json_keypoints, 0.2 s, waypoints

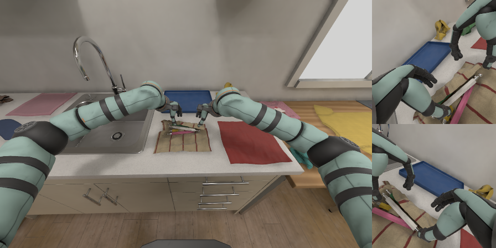R 579 -59 989, 1 36 -93, 100 0 0, 50, tips 13 9 105, 18 71 105, 3 71 105. L 592 39 985, -7 -23 -97, -96 29 0, 53, tips 13 -6 105, 18 -71 106, 4 -71 105. Base. Head 0 35. Camera 156 0 1361, 73 0 -68, 0 -100 0
{"right": {"points": [578.3, -102.3, 1100.9, 543.8, -58.9, 988.9, 614.0, -59.0, 989.2], "thumb": [13.1, 8.5, 104.6], "index": [17.9, 71.3, 105.2], "middle": [3.1, 71.3, 105.1]}, "left": {"points": [599.9, 65.9, 1102.0, 557.0, 49.1, 985.4, 626.5, 28.2, 985.4], "thumb": [12.8, -5.9, 104.8], "index": [17.8, -71.2, 105.5], "middle": [3.6, -70.9, 105.2]}, "base": [0.0, 0.0, 0.000], "head": [0.000, 0.611]}

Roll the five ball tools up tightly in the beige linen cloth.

{"right": {"points": [574.5, -121.4, 1100.0, 543.0, -77.0, 988.6, 605.0, -77.1, 988.3], "thumb": [13.1, 12.5, 104.6], "index": [17.9, 66.3, 105.2], "middle": [3.1, 66.3, 105.1]}, "left": {"points": [592.9, 59.5, 1100.8, 555.3, 48.0, 982.7, 619.3, 30.5, 982.6], "thumb": [12.8, -8.9, 104.8], "index": [17.8, -67.2, 105.5], "middle": [3.6, -67.1, 105.3]}, "base": [0.1, 0.0, 0.000]}
